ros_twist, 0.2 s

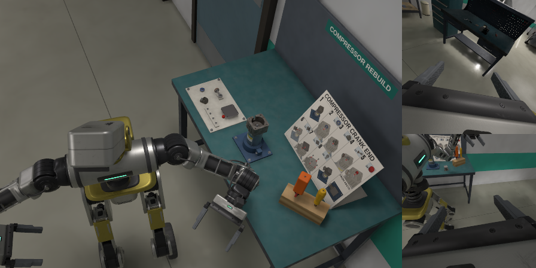R 297 -255 1170, 9 88 -46, 96 4 26, 110. L 395 259 1159, 57 -71 -42, -75 -66 10, 110. Base. Camera 825 70 2343, -56 18 -81, 26 96 3

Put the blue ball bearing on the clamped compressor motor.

right_twist: {linear: {x: 0.000, y: 0.000, z: 0.000}, angular: {x: 0.00, y: 0.00, z: 0.00}}
right_gripper: {position: 0.110}
left_twist: {linear: {x: 0.000, y: 0.000, z: 0.000}, angular: {x: 0.00, y: 0.00, z: 0.00}}
left_gripper: {position: 0.110}
cmd_vel: {linear: {x: 0.035, y: 0.000}, angular: {z: 0.32}}
